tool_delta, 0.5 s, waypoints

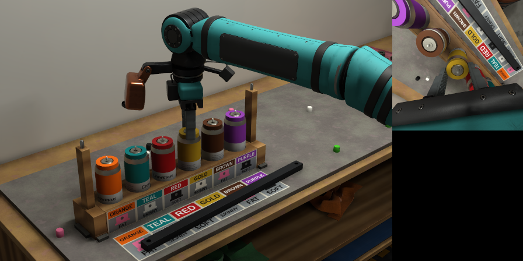R -21 579 1176, 0 100 0, 16 0 -99, 44. Base. Camera 738, 0 44 90, 100 1 0

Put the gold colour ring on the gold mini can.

R500500500500500500517 B500500500
